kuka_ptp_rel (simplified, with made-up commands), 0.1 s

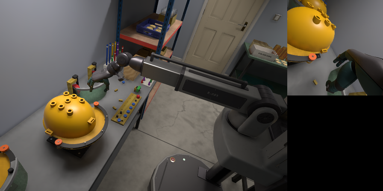R joints -3 89 152 21 -53 -38, 784 105 204, 9 -2 -100, 84 54 7, 57, tips 15 11 122, 24 86 123, 6 81 123, -9 31 78, -18 32 71. Torso joints 689. Base. Camera 395 671 782, 18 -74 -65, -91 -38 18

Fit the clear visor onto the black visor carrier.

PTP_REL {A1 -0.10, A2 -0.29, A3 0.8, A4 -2.70, A5 1.54, A6 4.71}
GRIP(42.5)
SET_thumb({thumb_x 0.0, thumb_y 1.0, thumb_z 0.0})
SET_index({index_x 0.0, index_y -3.5, index_z 0.3})
SET_middle({middle_x 0.0, middle_y -3.5, middle_z 0.1})
